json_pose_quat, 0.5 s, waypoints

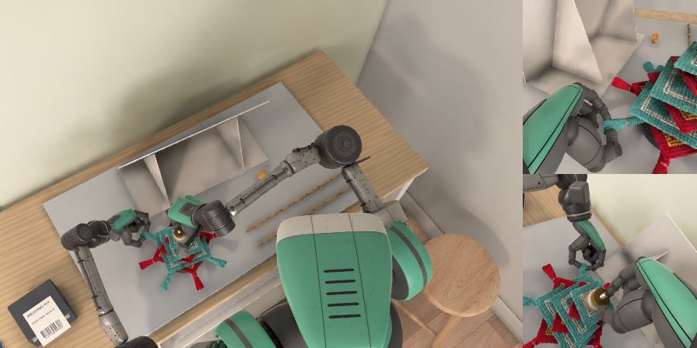R 443 155 981, 0 0 -100, 95 30 0, 6, tips 18 33 123, 15 63 124, 7 45 63, -10 43 56, -22 42 51. L 530 227 846, -44 -37 -82, -65 76 1, 5, tips 18 -32 106, 18 -61 108, 7 -45 64, -10 -42 57, -22 -42 51. Base. Camera -45 374 2261, 35 -33 -88, -57 -82 8
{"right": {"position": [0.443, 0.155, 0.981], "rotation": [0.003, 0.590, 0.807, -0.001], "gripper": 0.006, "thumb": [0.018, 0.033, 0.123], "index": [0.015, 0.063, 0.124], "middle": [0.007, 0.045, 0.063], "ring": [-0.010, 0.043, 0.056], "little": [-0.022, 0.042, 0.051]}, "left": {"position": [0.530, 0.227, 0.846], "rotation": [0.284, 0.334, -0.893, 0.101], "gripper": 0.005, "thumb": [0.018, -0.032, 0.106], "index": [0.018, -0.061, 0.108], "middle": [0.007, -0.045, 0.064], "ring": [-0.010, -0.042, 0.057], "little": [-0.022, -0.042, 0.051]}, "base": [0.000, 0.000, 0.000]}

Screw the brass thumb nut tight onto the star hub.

{"right": {"position": [0.443, 0.157, 0.981], "rotation": [0.002, 0.591, 0.807, -0.001], "gripper": 0.008, "thumb": [0.017, 0.032, 0.123], "index": [0.015, 0.064, 0.124], "middle": [0.007, 0.044, 0.063], "little": [-0.021, 0.041, 0.052]}, "left": {"position": [0.531, 0.228, 0.846], "rotation": [0.284, 0.334, -0.893, 0.102], "gripper": 0.000, "thumb": [0.018, -0.034, 0.105], "index": [0.019, -0.056, 0.105], "middle": [0.007, -0.044, 0.065], "little": [-0.021, -0.041, 0.052]}}
